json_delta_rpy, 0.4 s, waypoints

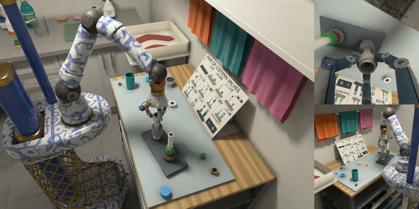R 428 -192 1038, -1 -1 -100, 11 99 -1, 35, tips 0 -25 145, 24 13 146, -21 12 145. Base. Camera 195 -873 1815, 23 68 -70, 95 -32 0

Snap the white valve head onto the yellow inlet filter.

{"arm": {"position": {"x": -0.1, "y": 0.0, "z": 0.8}, "rotation": {"roll": -0.2, "pitch": -0.5, "yaw": 0.0}, "grip": 0.31, "thumb": {"thumb_x": 0.0, "thumb_y": -5.5, "thumb_z": -0.6}, "index": {"index_x": 4.3, "index_y": 2.4, "index_z": -0.5}, "middle": {"middle_x": -4.3, "middle_y": 2.0, "middle_z": -0.4}}, "base": {"forward": 0.0, "left": 0.3, "turn_left": 0.0}}
